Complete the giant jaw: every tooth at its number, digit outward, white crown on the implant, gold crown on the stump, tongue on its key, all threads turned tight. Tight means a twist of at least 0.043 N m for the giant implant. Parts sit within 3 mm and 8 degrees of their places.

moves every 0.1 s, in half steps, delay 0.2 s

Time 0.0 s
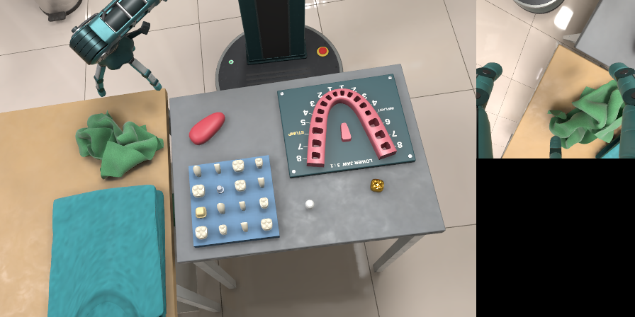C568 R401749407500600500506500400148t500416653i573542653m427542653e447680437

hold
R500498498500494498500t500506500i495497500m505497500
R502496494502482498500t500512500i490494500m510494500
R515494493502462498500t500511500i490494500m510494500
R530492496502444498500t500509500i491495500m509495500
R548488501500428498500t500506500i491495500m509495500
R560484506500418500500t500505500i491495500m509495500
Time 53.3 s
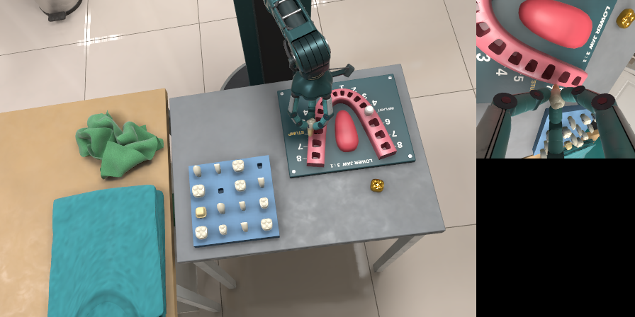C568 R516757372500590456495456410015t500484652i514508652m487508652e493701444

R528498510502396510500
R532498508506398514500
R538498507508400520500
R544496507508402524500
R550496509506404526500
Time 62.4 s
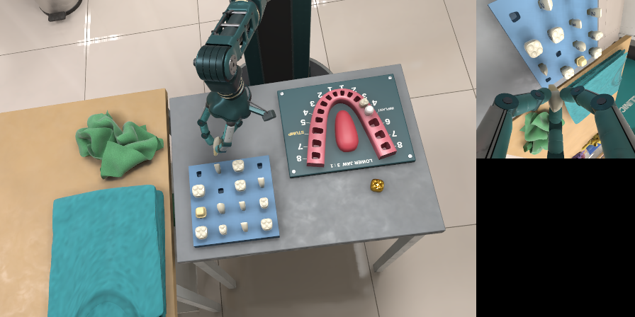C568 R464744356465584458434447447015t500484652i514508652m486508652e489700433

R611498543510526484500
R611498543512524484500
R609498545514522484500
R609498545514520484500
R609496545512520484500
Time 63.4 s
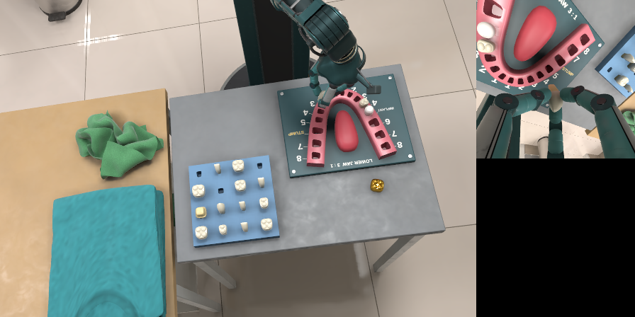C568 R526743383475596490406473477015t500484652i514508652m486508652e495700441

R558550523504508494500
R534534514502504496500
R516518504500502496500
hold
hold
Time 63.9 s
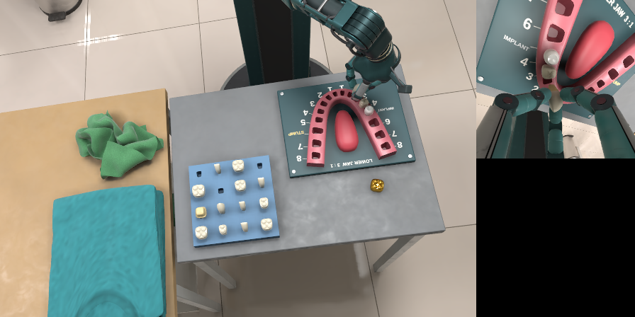C568 R545756392478598497403478487015t500484652i514508652m486508652e497700440

hold
R502500502494504504500
R506500502490506506500
R504504502492504504500
R502508500
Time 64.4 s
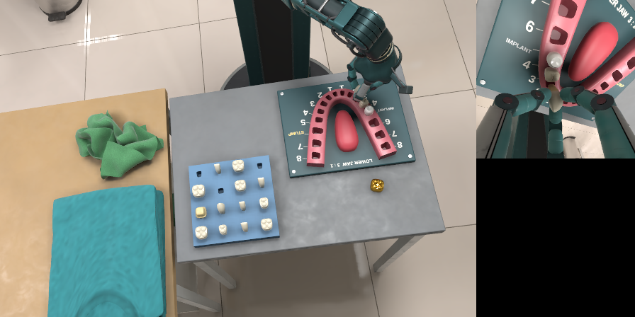C568 R546756392478598496403478489015t500484652i514508652m486508652e497700441

R498518500
R500526500
R500530500
R500528500t500507497i492495496m508495496
R500520500t500502499i497498499m503498499
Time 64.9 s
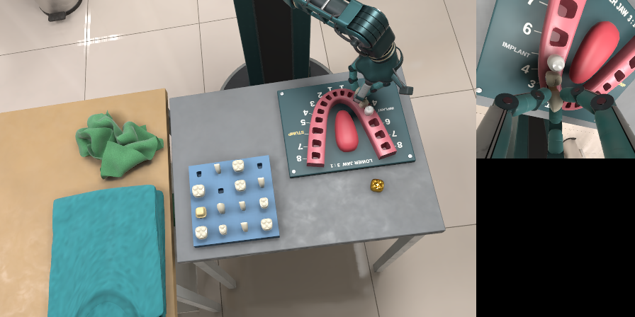C568 R546760392476597493403476492015t500484652i514508652m486508652e497700441

R500512500t500499500i501500500m499500500
Rt500499500i501501500
Rt500498500i502501500m499501500
Rt500497500m498501499
Rt500495500i503502499m498501499
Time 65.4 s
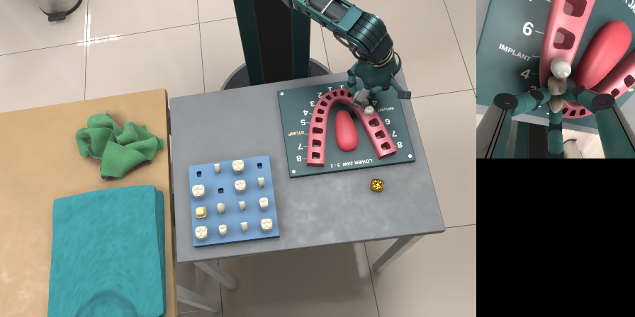C568 R546765392477597493403476492017t500484652i515509653m485509653e497700441

Rt500494501i502501500
R500498500
R500484500t500494502
R500468500
R496458496t500500501
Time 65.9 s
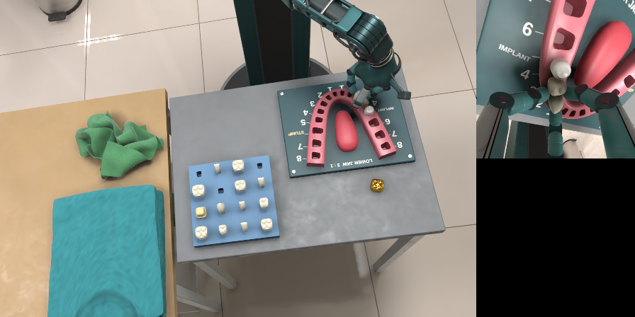C568 R546765392477597493403476492023t500481652i518510653m483510652e497700441

R490458490500500502500t500502500
R474472474498492502500
R453490455498482502500t500502499
R427500433498472502500
R411502417498462500500
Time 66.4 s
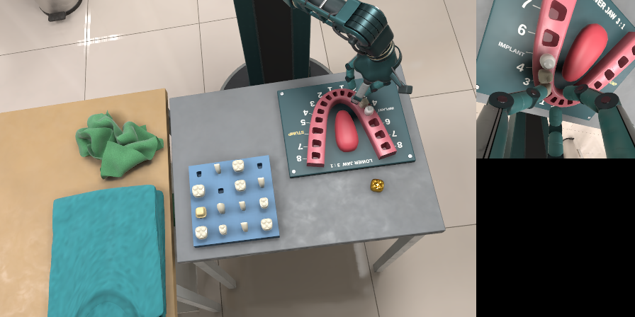C568 R544755389476597491404476489025t500479653i518510653m482510652e496700441

R403500409496458500500
R401500407496458500500
R401500409496456500500
R401500409496454500500
R399500409498454500500
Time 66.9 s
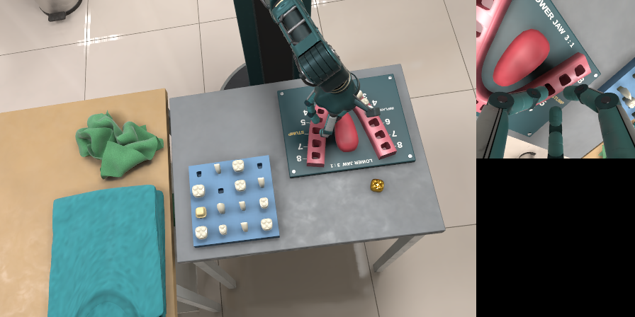C568 R520755367482597481412475458024t500480652i518510653m482510652e496699433

R399500413500454500500
R407504423502454498500
R417508435504458498500
R439516461506466498500
R462520485508474498500
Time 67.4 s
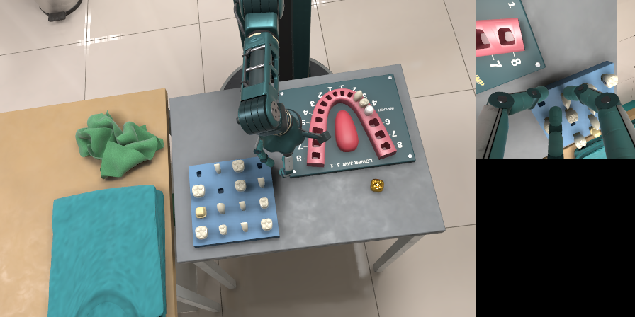C568 R493756343494597475438477425024t500480652i518510653m482510652e490693410

R484514498
R496504500502496500500
hold
hold
R500506500
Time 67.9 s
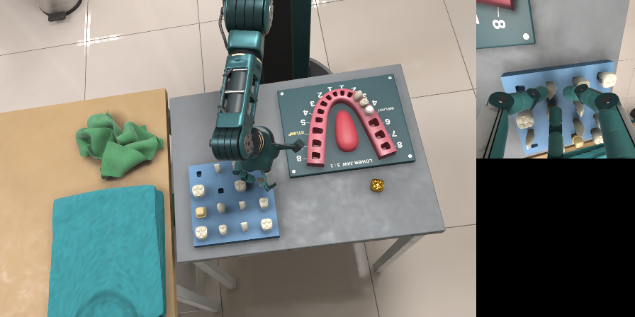C568 R484760338501598479453482413024t500480652i518510653m482510652e485686398

R500514500
R500524500
R500530500498502500500t500502500i497498499m501499500
R500526500t500504500i495497499m503498500
R500518500t500504501i495497500
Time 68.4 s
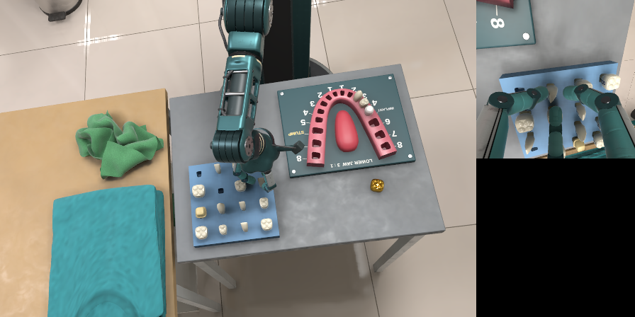C568 R484763338501598480453482413024t500480652i518510653m482510652e485685397

Rt500504500i496498500m503498500
Rt500505500i496498500m504498500
Rt500501500i495497500
R500498500t500502499i498499499m501499499
R500486500t500505497i494497496m505497497
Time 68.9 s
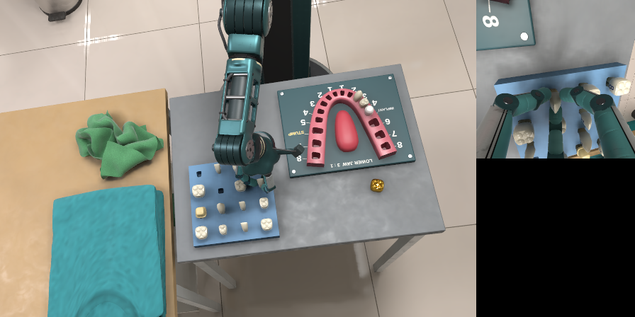C568 R484767338501598479452482414014t500485653i513507653m486508652e484684396

R500470500t500509496i490494494m509495495
R502456500496504502500t500509495i489494493m510494494
R506450504492510502500
R516466512492516502500t500508496i490494494
R528486520492518502500
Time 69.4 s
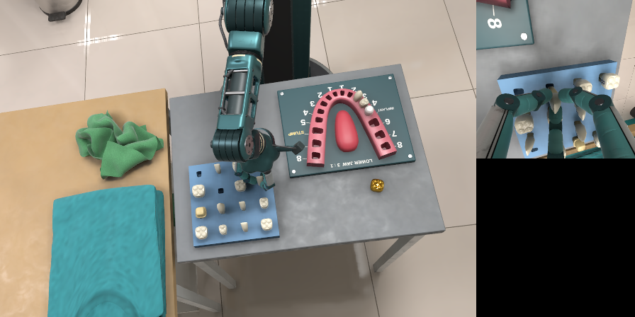C568 R484761338500597478451480415012t500486652i511507652m487508652e485686400

R545498537494520502500
R563500557498524502500
R577500573500526500500
R583500581502526498500
R585500587504524498500
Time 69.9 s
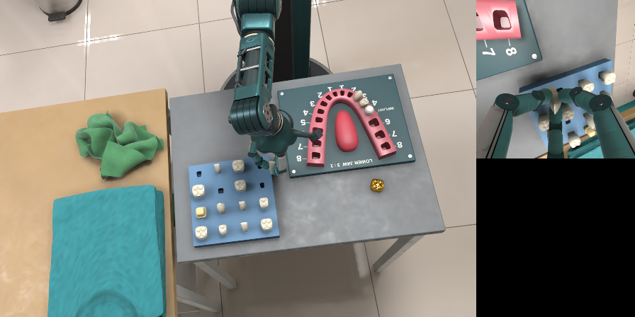C568 R494756346493596473437474426011t500486652i511506652m487508651e490695415

R585500587504522496500
R585500587504522496500
R585500585504520496500
R585500587502520496500
R583502585502520496500
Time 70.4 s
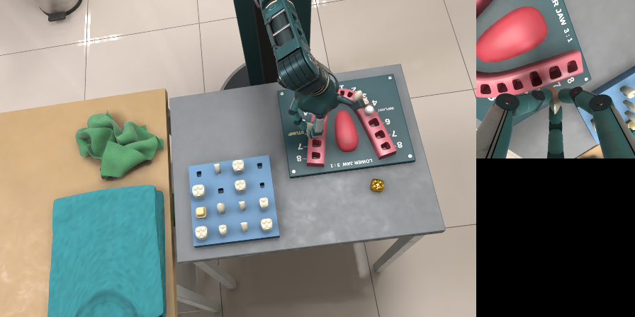C568 R517756370488597478422477442011t500486652i511506652m487507651e494700437

R573502577504518496500
R563500565502514496500
R545504545502510496500
R526506526
R510506510
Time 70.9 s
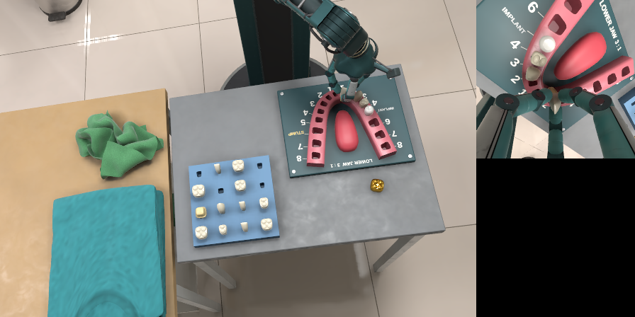C568 R538756392487597481413480456011t500486652i511506652m487507651e491701448

hold
R500500498500500498500
hold
R500500500
R502504502498500500500
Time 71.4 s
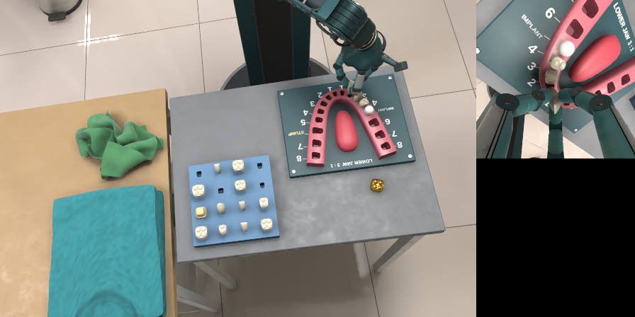C568 R542757395488598482411481457011t500486652i511506652m487507651e490700448

R504510502494498500500
R502518500
R500524500
R500528500
R500528500t500506497i493495496m507496497
